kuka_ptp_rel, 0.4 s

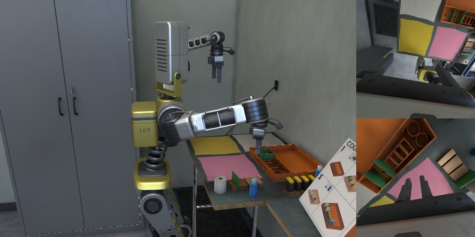R joints 109 23 -110 96 -74 77 -85, 443 -66 109, 0 0 -100, -45 -89 0, 23. L joints -6 135 42 101 -37 104 -141, 310 258 388, 0 0 -100, 0 -100 0, 110. Torso joints 439. Base. Camera -30 -1273 674, 8 95 -31, 100 -9 -1

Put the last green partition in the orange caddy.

R: PTP_REL {A1 3.23, A2 7.66, A3 -1.88, A4 11.68, A5 -1.10, A6 -1.59, A7 17.31}
R: GRIP(25.9)
